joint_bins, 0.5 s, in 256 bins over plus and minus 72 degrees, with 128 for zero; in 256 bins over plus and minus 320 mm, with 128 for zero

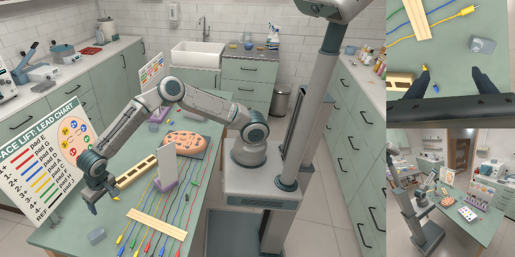R joints -6 58 47 75 -52 66 86, 614 309 111, 12 -8 -99, 42 91 -2, 78. Torso joints 564. Base. Camera 217 810 831, 9 -81 -58, -99 -11 -1

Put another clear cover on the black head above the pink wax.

103 142 114 99 126 136 154 181 128 128 128 128
